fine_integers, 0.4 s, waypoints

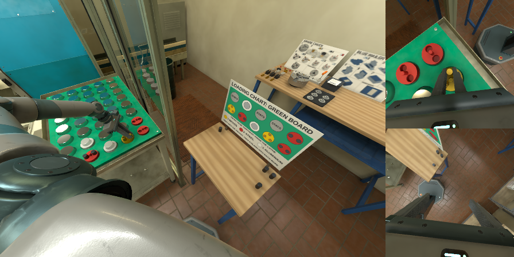R 333 -359 484, 0 0 -100, 0 -100 0, 128. L 431 635 59, 20 -31 -93, -84 -54 0, 19. Base. Head 25 50. Camera 123 33 763, 58 27 -77, 42 -91 0
33265,-35913,48439,-31393,5,-17,12800,43106,63522,5928,25567,-14064,5019,1866,0,0,0,4367,8714

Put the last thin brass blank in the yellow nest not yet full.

33313,-35847,48454,-31382,4,-11,12800,43133,63554,5694,25562,-14058,5009,3366,-15,-14,3,4370,8715
